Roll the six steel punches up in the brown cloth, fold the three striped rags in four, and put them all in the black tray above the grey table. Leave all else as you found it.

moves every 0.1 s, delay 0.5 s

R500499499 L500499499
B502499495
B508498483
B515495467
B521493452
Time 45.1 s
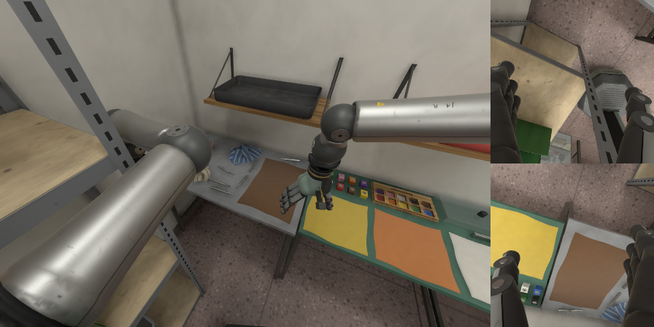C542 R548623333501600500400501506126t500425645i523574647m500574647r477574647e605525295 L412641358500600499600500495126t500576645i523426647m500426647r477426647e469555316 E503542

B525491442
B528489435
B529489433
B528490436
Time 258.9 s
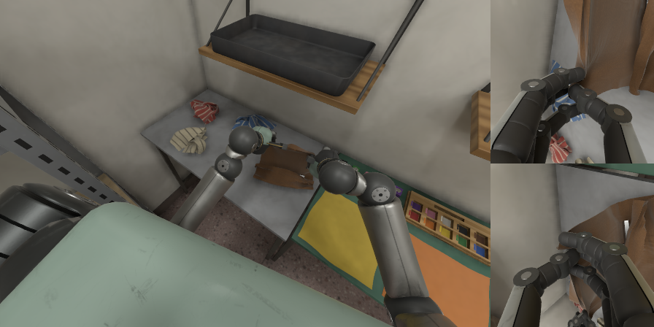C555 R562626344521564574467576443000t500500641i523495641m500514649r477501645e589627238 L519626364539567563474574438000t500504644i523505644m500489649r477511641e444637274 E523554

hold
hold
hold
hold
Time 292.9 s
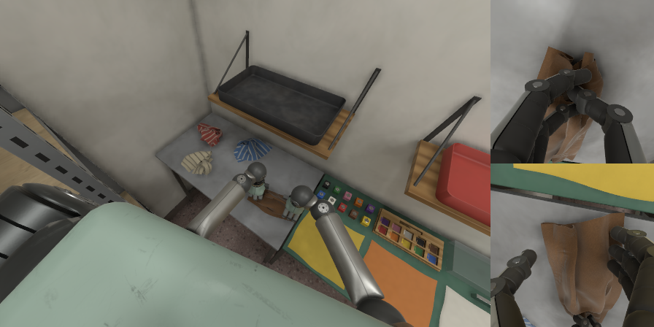C555 R554701331510596525460526412088t500446645i523552647m500552647r477552647e574634232 L513704346507599508524490596000t500503642i523512641m500487649r477509641e454637271 E523554

R494499488
R494499488
R495499488
R496495491
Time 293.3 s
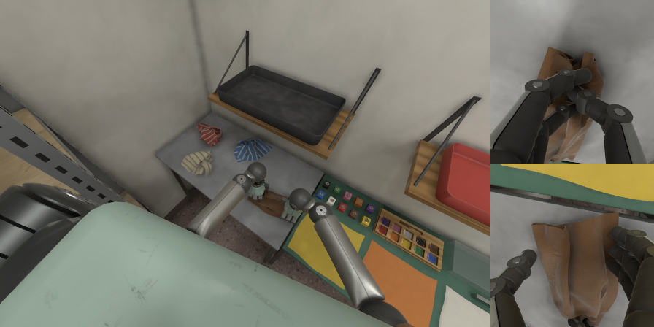C555 R552703327510596525460526412088t500446645i523552647m500552647r477552647e575635230 L513704346507599508524490597000t500503642i523512641m500487649r477509641e454637271 E523554

R498490496
R500488503498500500500
R504489509496500501500
R508494516492500503500
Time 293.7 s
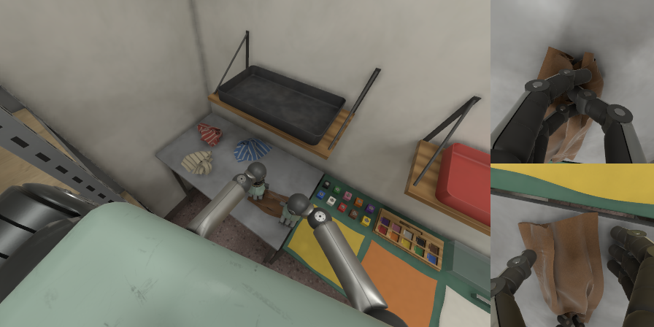C555 R549703322510596525460526412088t500446645i523552647m500552647r477552647e576635226 L513704346507599508524490597000t500503642i523512641m500487649r477509641e454637271 E523554

R511499521487500505500
R511501524485500506500
R509501523486500506500
R504500513492500504500
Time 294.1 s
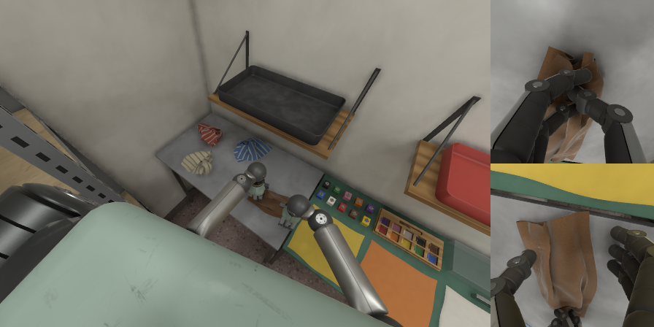C555 R549699322509597523460525412088t500446645i523552647m500552647r477552647e571636227 L513704346507599508524490596000t500503642i523512641m500487649r477509641e454637271 E523554

hold
hold
hold
hold
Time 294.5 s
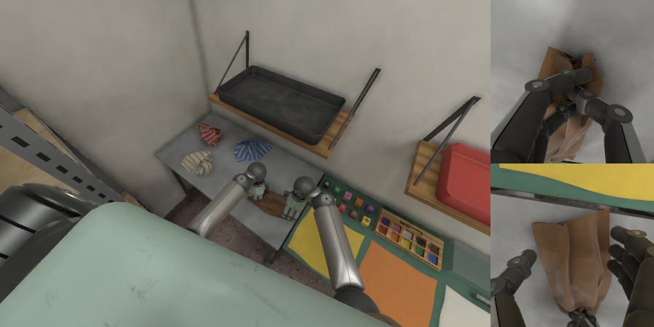C555 R554699332502600504458505409088t500446645i523552647m500552647r477552647e559632245 L513704346507599508524490596000t500503642i523512641m500487649r477509641e454637271 E523554

hold
hold
R500501498506499497500e507506486
R498502496512498494500
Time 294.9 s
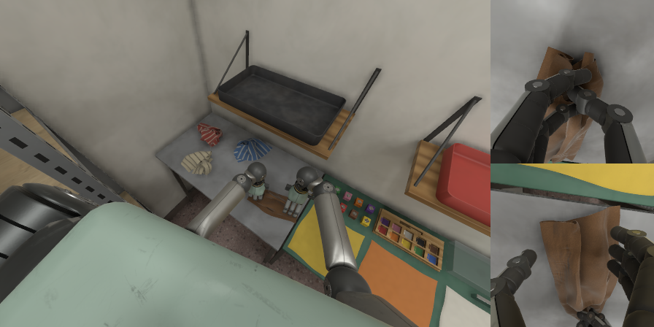C555 R555699334500600499458499409088t500446645i523552647m500552647r477552647e558631248 L513704346507599508524490596000t500503642i523512641m500487649r477509641e454637271 E523554

R497503493514498493500
R497503494514498494500
R497506496509499497500
R498507498504499499500
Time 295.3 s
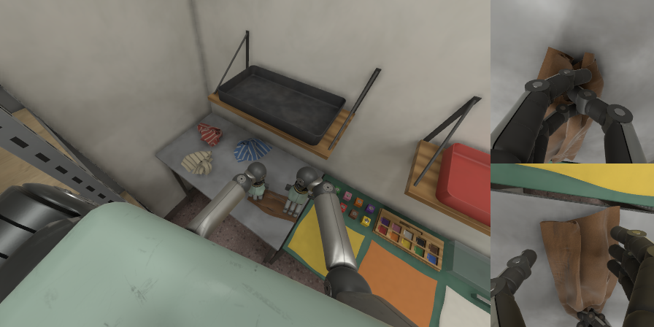C555 R555699334500600501458501409088t500446645i523552647m500552647r477552647e560632245 L513704346507599508524490597000t500503642i523512641m500487649r477509641e454637271 E523554

R499507500
R500507499501500500500
R500504499
hold
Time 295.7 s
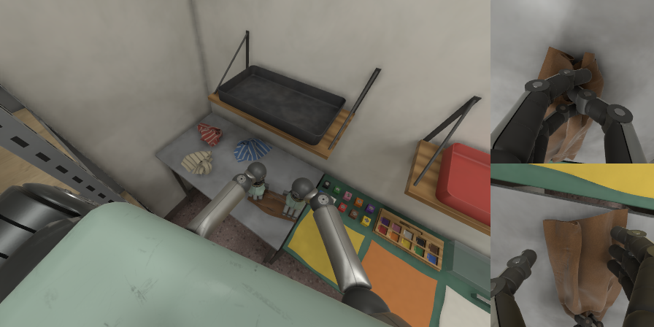C555 R553701332509597520462522410088t500446645i523552647m500552647r477552647e571634235 L513704346507599508524490596000t500503642i523512641m500487649r477509641e454637271 E523554

hold
hold
R498501495
R495501490m500501500r500501500
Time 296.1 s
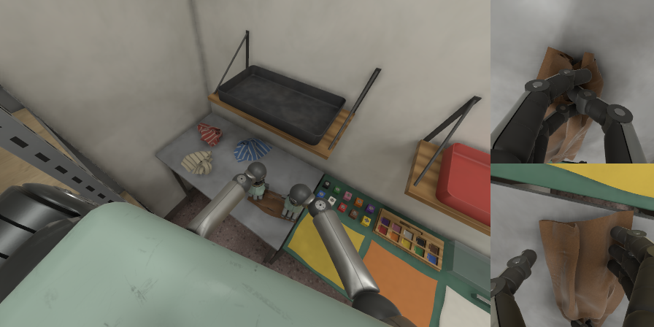C555 R553703332509597523463524410088t500446645i523552646m500552647r477552647e573634235 L513704346507599508524490597000t500503642i523512641m500487649r477509641e454637271 E523554

R494501488i500501500
R494501488
R494501488
R494501488i500502500
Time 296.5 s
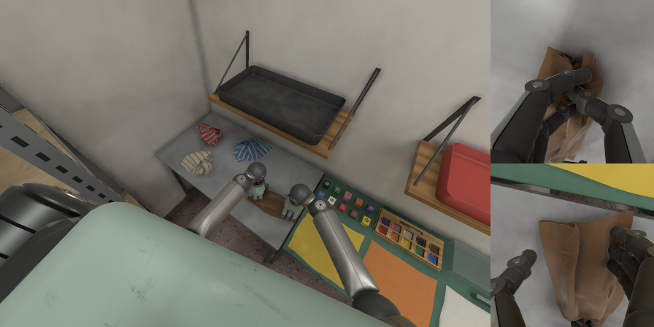C555 R553703332509597522463524410088t500446645i523551646m500551647r477551647e572634235 L513704346507599508524490597000t500503642i523512641m500487649r477509641e454637271 E523554

R495501488
R495501488
R495501489m500502500r500502500
R494500489i500503500
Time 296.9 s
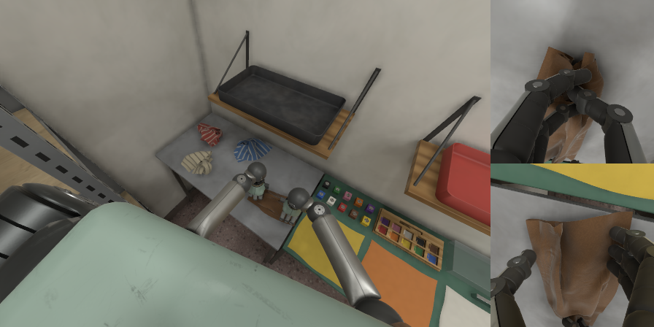C555 R550703327509597523463524410088t500446645i523551647m500551647r477551647e573635231 L513704346507599508524490596000t500503642i523512641m500487649r477509641e454637271 E523554

R494500488
R495500489
R497501493
hold
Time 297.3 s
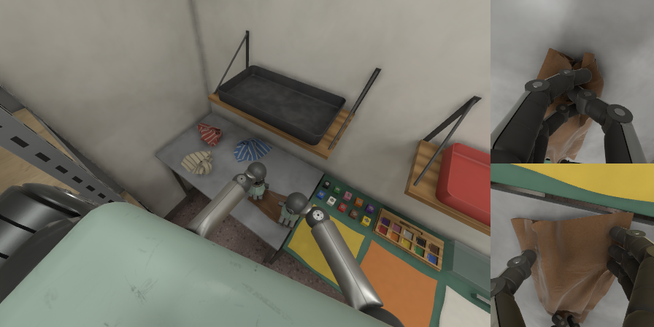C555 R548704323509597523463524410088t500446645i523551647m500552647r477551647e573635227 L513704346507599508524490596000t500503642i523512641m500487649r477509641e454637271 E523554

hold
Rm500501500
R500500498t500498500i500503500m500502500r500504499
R500495499t500497500i500505500m500504500r500505499
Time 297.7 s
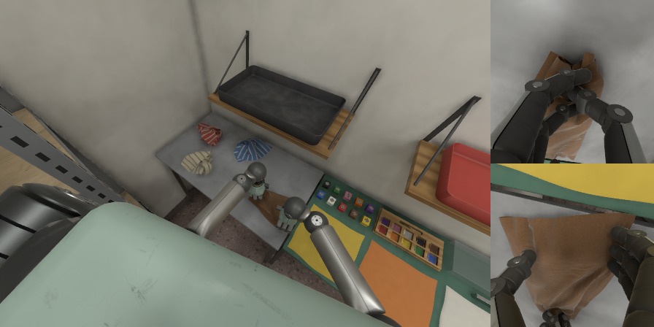C555 R546703319509597523463524410089t500446645i523553647m500552647r477552647e574636225 L513704346507599508524490596000t500503642i523512641m500487649r477509641e454637271 E523554

R502491503500500500500r500506499
R507491511496503502500i500502500m500502500r500502500
R511494518492505504500i500499500r500499501
R512498523489506505500m500499500
R514500524488507506500
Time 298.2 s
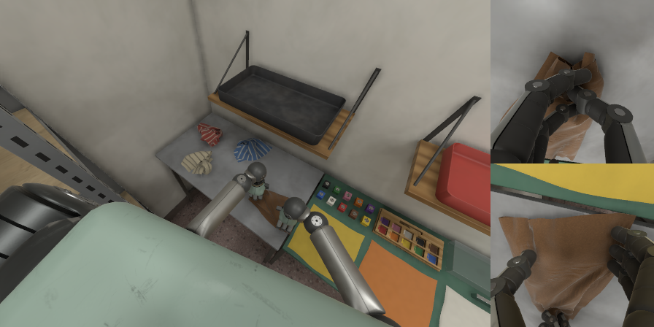C555 R546703319509597522463524410090t500446645i523554647m500553647r477553646e574636224 L513704346507599508524490596000t500503642i523512641m500487649r477509641e454637271 E523554

R513501522490506505500i500499500r500499500
R510503517492504504500
R506506510495503502500
R503508504
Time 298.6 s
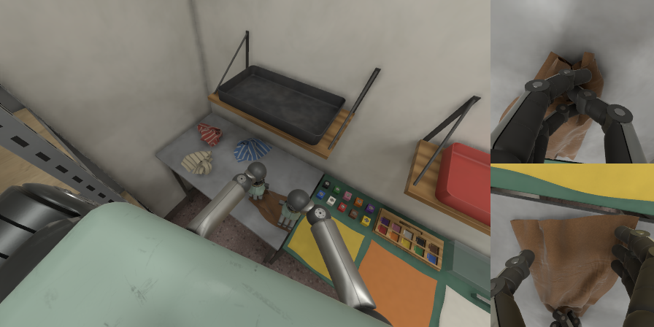C555 R550700325506599514457515411094t500444645i523556647m500556647r477556646e563636234 L513704347507599508524490596000t500503642i523512641m500487649r477509641e454637271 E523554

R502507501
R501506499
R500506499
R500505499
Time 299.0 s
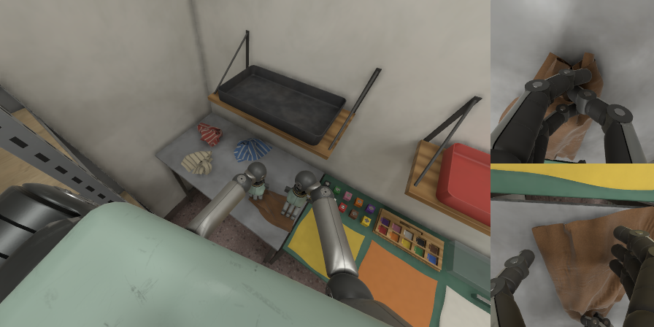C555 R555702333499600499450499413094t500444645i523555647m500555647r477555647e559631248 L513704346507599508524490597000t500503642i523512641m500487649r477509641e454637271 E523554

R500503499
hold
hold
hold
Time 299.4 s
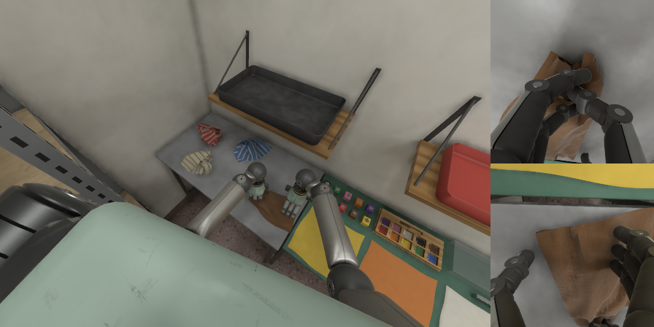C555 R555705334499600498449498414094t500444645i523555647m500555647r477555646e561630249 L513704346507599508524490596000t500503642i523512641m500487649r477509641e454637271 E523554

hold
R500501499
Rr500498501
hold
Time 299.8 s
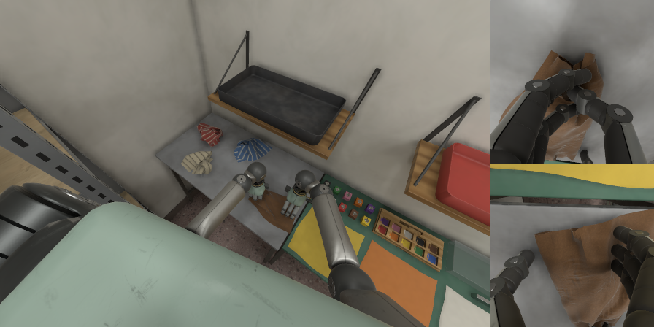C555 R555706335500600499449499414094t500443645i523555647m500555647r477556646e561630249 L513704346507599508524490596000t500503642i523512641m500487649r477509641e454637271 E523554

hold
Rr500498500
hold
Rr500498500
Rt500499500
hold
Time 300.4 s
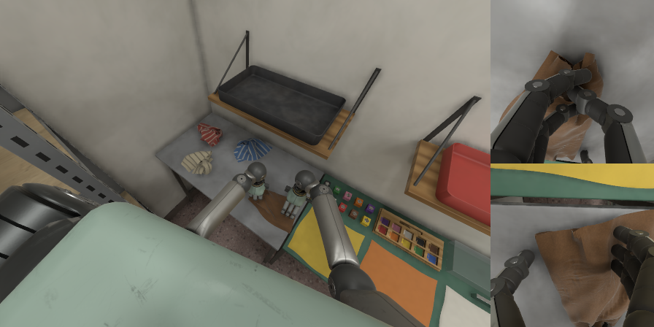C555 R555706335500600499449499414094t500444645i523555647m500555647r477556647e561630249 L513704346507599508524490596000t500503642i523512641m500487649r477509641e454637271 E523554

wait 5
Rr500498500
hold
hold
hold
Rt500502500i500497500m500497500r500496500
R499500498t500504500i500495500m500495500r500495500
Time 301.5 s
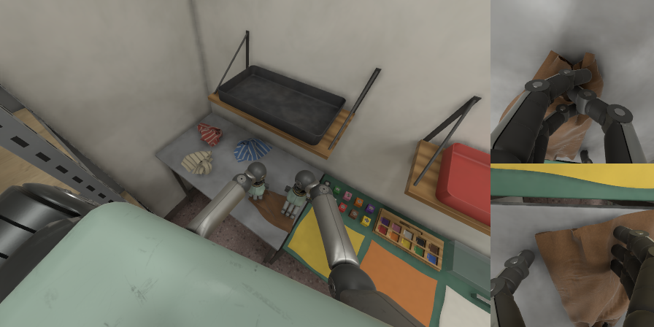C555 R555706335500600499449499414094t500444645i523555647m500555647r477555647e561630249 L513704346507599508524490596000t500503642i523512641m500487649r477509641e454637271 E523554

Rt500505500i500495500m500495500r500495500
R499500497i500495500m500495500r500494500
R498500497i500495500m500495500r500494500
R498500497t500503500i500495500m500495500r500494500
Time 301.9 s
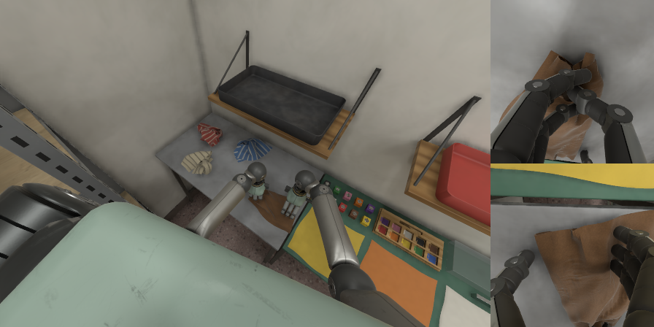C555 R555706335500600499449499414093t500444645i523555647m500555647r477554647e561630249 L513704346507599508524490596000t500503642i523512641m500487649r477509641e454637271 E523554

Rt500504500i500495500m500495500r500494500
R498499498t500505500i500495500m500495500r500494500
R498499498t500505500i500495500m500495500r500494500
R499499498t500505500i500495500m500495500r500495500
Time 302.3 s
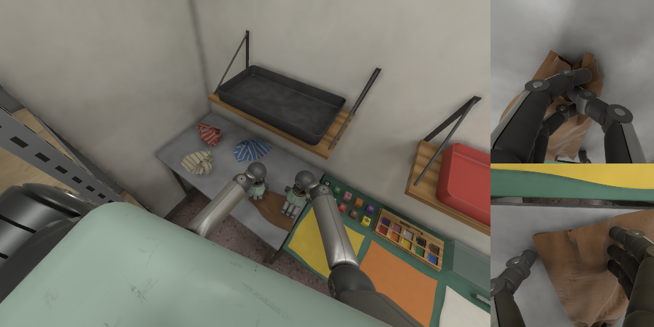C555 R555706334500600499449499414085t500446645i523549646m500549647r477550646e561631248 L513704346507599508524490597000t500503642i523512641m500487649r477509641e454637271 E523554

R499500498t500505500i500495500m500495500r500495500
R499500498i500495500m500495500r500495500
R499499497t500505500i500495500m500495500r500495500
Rt500505500i500495500m500495500r500495500
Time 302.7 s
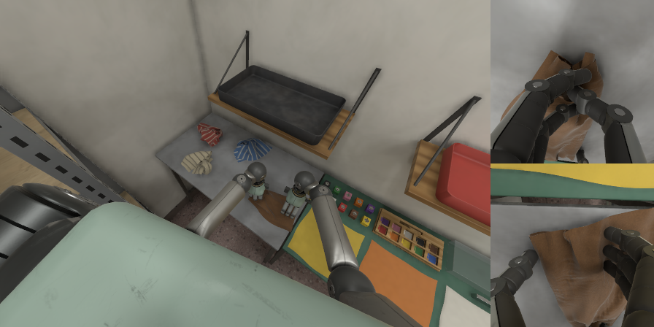C555 R554706333500600499449499414076t500450645i523543646m500544646r477545646e560631248 L513704346507599508524490597000t500503642i523512641m500487649r477509641e454637271 E523554

R499499498t500505500i500495500m500495500r500495500
Rt500505500i500495500m500495500r500495500
R498500498t500505500i500495500m500495500r500495500
R498500498t500505500i500495500m500495500r500495500
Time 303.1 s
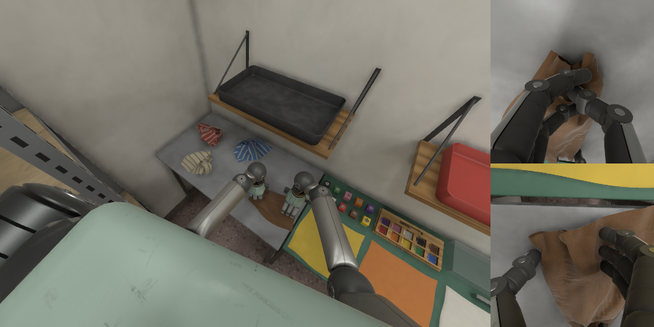C555 R554706333500600499449499414067t500454645i523538646m500539646r477541646e560631247 L513704346507599508524490596000t500503642i523512641m500487649r477509641e454637271 E523554

R499499497t500505500i500495500m500495500r500495500
R499499497t500505500i500495500m500495500r500495500
R498500498t500505500i500495500m500495500r500495500
R498500498t500505500i500495500m500495500r500495500
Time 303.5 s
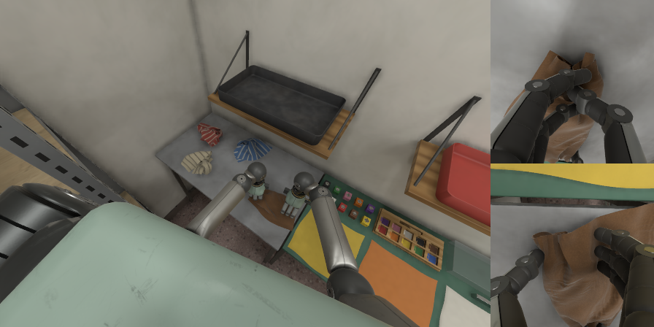C555 R554706332500600499449499414059t500457645i523533647m500534647r477537647e560631247 L513704346507599508524490597000t500503642i523512641m500487649r477509641e454637271 E523554

Rt500501500i500495500m500495500
R498500498i500495500m500495500r500495500
R498500497i500495500m500495500r500495500
Rt500501500i500495500m500494500r500494500
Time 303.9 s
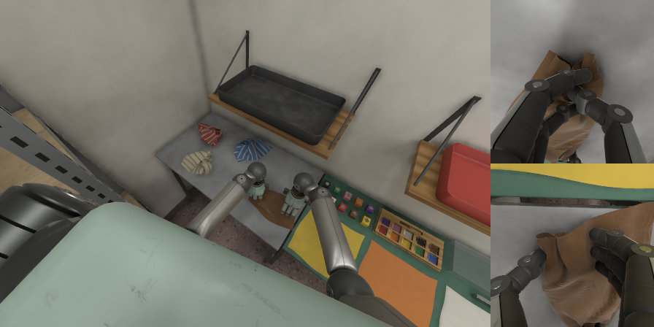C555 R553706331500600499449499414051t500460645i523527647m500529647r477535647e560632246 L513704346507599508524490597000t500503642i523512641m500487649r477509641e454637271 E523554

R499500498t500501500i500495500m500494500
R498500498t500501500i500495500m500494499r500494499
R498500498t500501500i500495500m500494499r500494499
R498500498t500501500i500495500m500494499r500494499
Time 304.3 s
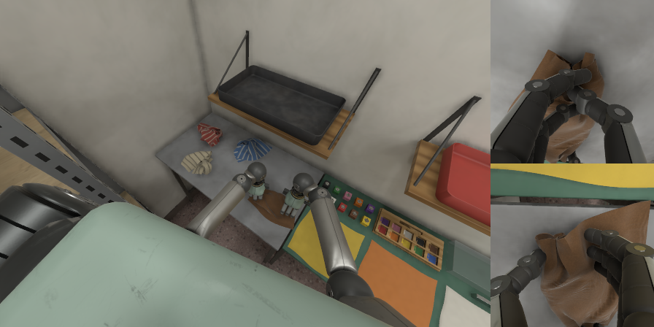C555 R553706331500600499449499414048t500458645i523521646m500524647r477534647e559632245 L513704346507599508524490597000t500503642i523512641m500487649r477509641e454637271 E523554

Rt500501500i500495500m500495500
R498500498t500501500i500495500m500495500r500494500
Rt500501500i500495500m500495500
Rt500501500i500495500m500494500r500494500
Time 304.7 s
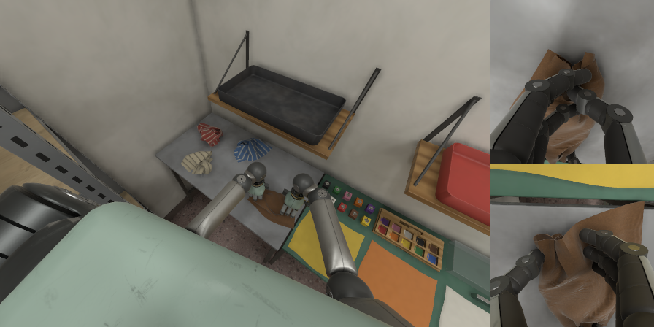C555 R552706330499600499449499414046t500456645i523516647m500520647r477531647e559632245 L513704346507599508524490597000t500503642i523512641m500487649r477509641e454637271 E523554

Rt500501500i500495500m500494499r500493499
Ri500495500m500493499
Rt500501500i500495500m500493499r500497499
Ri500495500
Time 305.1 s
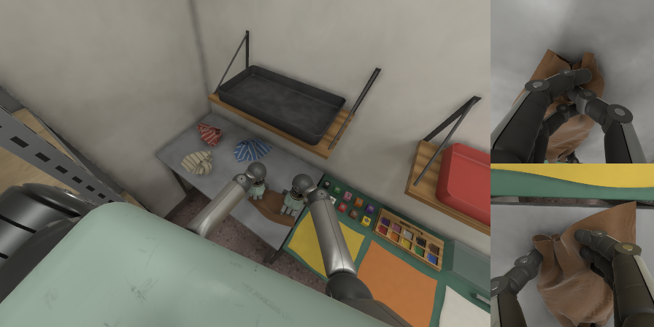C555 R552706330500600499449499414044t500454645i523510647m500516647r477529647e559632244 L513704346507599508524490597000t500503642i523512641m500487649r477509641e454637271 E523554

Ri500495500m500494500
Rm500494500r500499500
Rm500494500
Rm500493499
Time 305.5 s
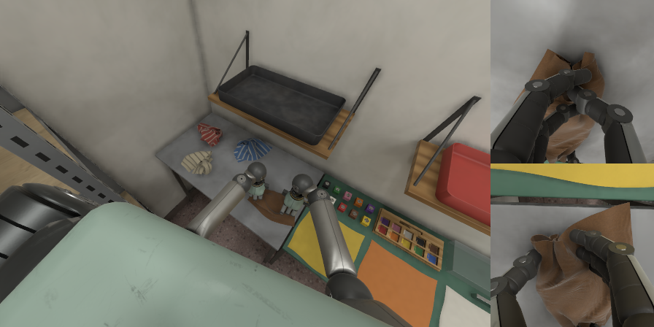C555 R552706330499600499449498414039t500453645i523505647m500510647r477528647e559632244 L513704346507599508524490596000t500503642i523512641m500487649r477509641e454637271 E523554

Rt500509500i500496498m500495497r500495499
Rt500518499i500493497m500492496r500491498
Rt500525497i500490495m500489494r500487497
hold
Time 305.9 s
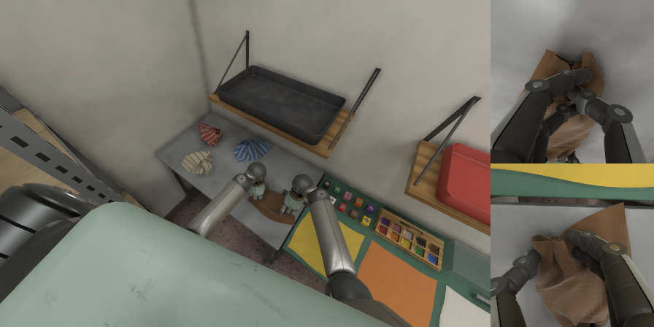C555 R552706330499600499449498414036t500453644i523500647m500506648r477528647e559632244 L513704346507599508524490596000t500503642i523512641m500487649r477509641e454637271 E523554

Rt500521496m500492497r500484496
Rt500515497i500499499m500494499r500485497
Rt500508499i500502501m500498501r500487498
Rr500491499
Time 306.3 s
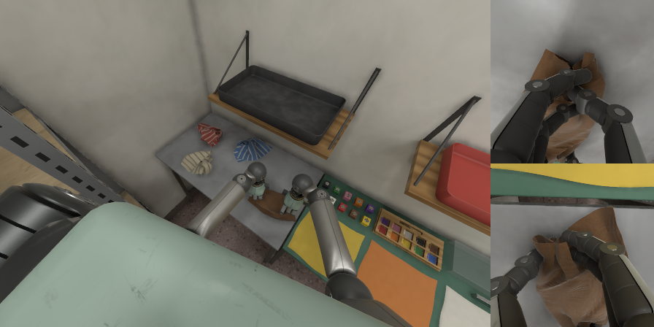C555 R552706330499600499449499414022t500459645i523494644m500499645r477529647e559632244 L513704346507599508524490597000t500503642i523512641m500487649r477509641e454637271 E523554

Rt500501500i500504502m500500501r500495500
Rt500497501i500506503m500502501r500498500
Rt500496501
Rr500498500
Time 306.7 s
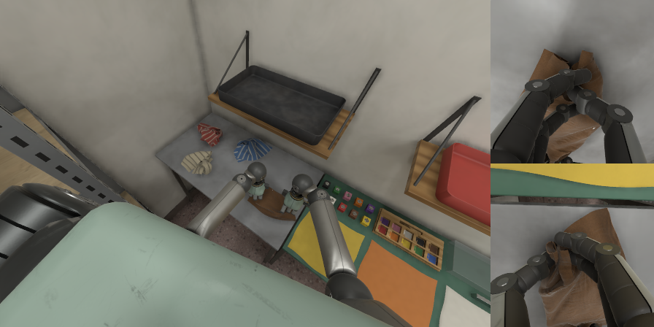C555 R552706330499600499449498414002t500475643i523490642m500495644r477517645e559632244 L513704346507599508524490596000t500503642i523512641m500487649r477509641e454637271 E523554

hold
hold
hold
hold
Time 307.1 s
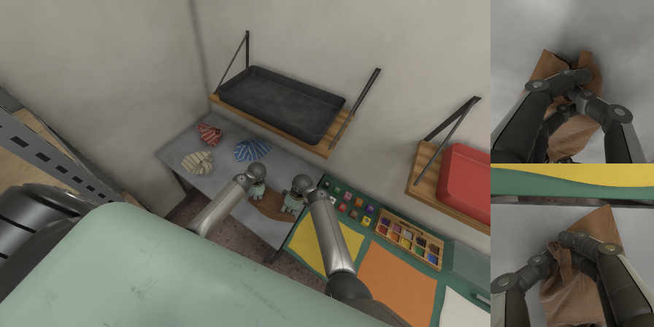C555 R552706330499600499449498414006t500472644i523496645m500496645r477516646e559632244 L513704346507599508524490596000t500503642i523512641m500487649r477509641e454637271 E523554

R501499500t500499500i500504501m500504501r500501500
R502499501t500496501i500518503m500519503r500509501
R502499502t500492501i500531502m500531502r500513501
R502499502t500492501i500533501m500534501r500518501
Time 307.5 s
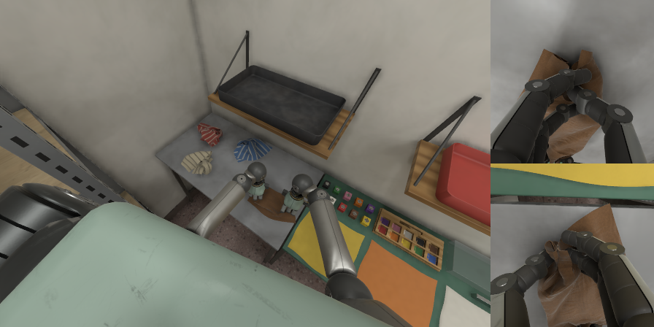C555 R552706330499600499449498414008t500470644i523497645m500497645r477515646e559632244 L513704346507599508524490596000t500503642i523512641m500487649r477509641e454637271 E523554

R502498502i500524499r500516500
R502497502i500515499m500516499
R501496501t500498500r500505500
R501494500
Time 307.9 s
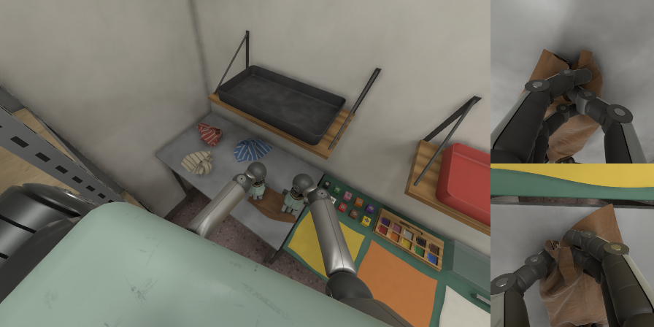C555 R552706330499600498449498414025t500468645i523511648m500510647r477522647e559632245 L513704346507599508524490597000t500503642i523512641m500487649r477509641e454637271 E523554

R501491499
R502488498
R502487498
R502487498
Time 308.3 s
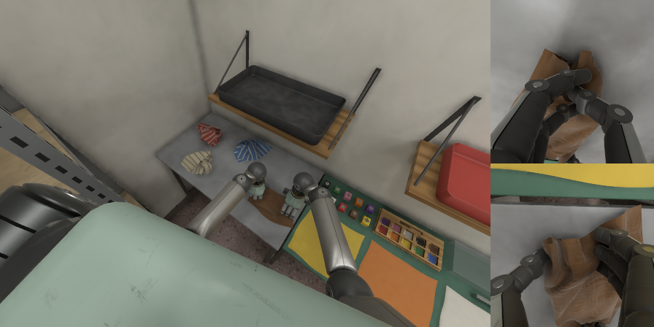C555 R553705331499600499449499414056t500462645i523535647m500536647r477537647e559632246 L513704346507599508524490597000t500503642i523512641m500487649r477509641e454637271 E523554

R500492499
R500497499
hold
hold
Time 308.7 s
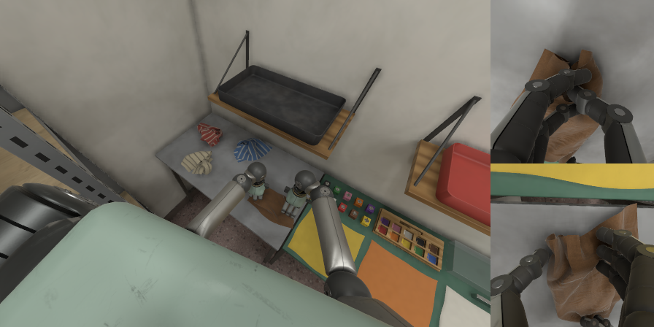C555 R554701331500600499449499414058t500462645i523536647m500537647r477537647e558632245 L513704346507599508524490597000t500503642i523512641m500487649r477509641e454637271 E523554

R499500498501499500500t500502500i500498500m500498500r500498500
R498501498501498500500t500505500i500495500m500495500r500495500
R497501498501497499500t500509500i500491500m500491500r500491500
R498501498502497499500t500511500i500489500m500489500r500489500
R498501497502498499500t500503500i500498500m500499500r500498500
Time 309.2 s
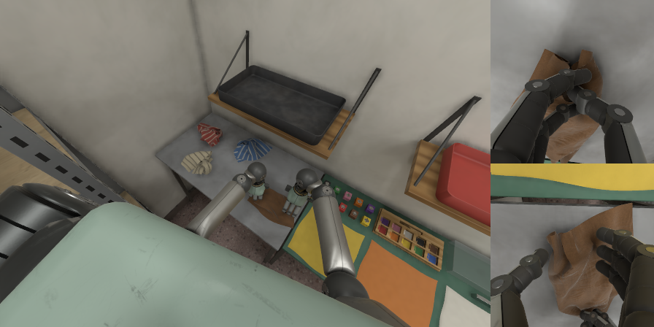C555 R554699331500600499449499414058t500462645i523536647m500537647r477537647e557632245 L513704346507599508524490597000t500503642i523512641m500487649r477509641e454637271 E523554

R498501497502498499500t500509498i500495499m500495499r500495499e501502495
R498502498501498500500t500502500i500497500m500498500r500497500e501501496
R498503498501498500500t500504500i500496500m500495500r500495500
R499504499t500503500i500498500m500499500r500498500
